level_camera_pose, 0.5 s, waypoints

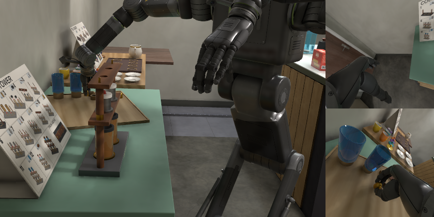R -343 478 1638, 0 100 0, -8 0 100, 12, tips 15 33 124, 24 60 126, 5 60 125, -10 40 60, -21 39 55. L 121 183 754, 0 100 0, 69 0 72, 96, tips 15 12 123, 21 -106 124, 4 -106 125, -13 -107 122, -28 -104 102. Base. Camera 528, 1 31 95, 100 -4 0
R414619660500600500492500600012t500500500i500500500m500500500r500500500l500500500 L530546439500600500569500572096t500500500i500500500m500500500r500500500l500500500 B500500500

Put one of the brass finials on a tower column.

R420600639501600500472500596000t501513496i498492497m501494497r500501496l500501497
